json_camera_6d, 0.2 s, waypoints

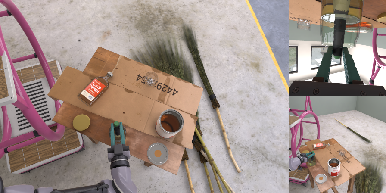R -116 123 796, -16 -79 60, -99 9 -14, 24. Camera 1624, 10 -39 -92
{"arm": {"position": [-0.116, 0.123, 0.796], "rotation": [-0.060, 0.611, 0.789, -0.985, 0.091, -0.145], "gripper": 0.024}}

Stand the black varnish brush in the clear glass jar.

{"arm": {"position": [-0.116, 0.122, 0.797], "rotation": [-0.060, 0.611, 0.789, -0.985, 0.091, -0.145], "gripper": 0.000}}
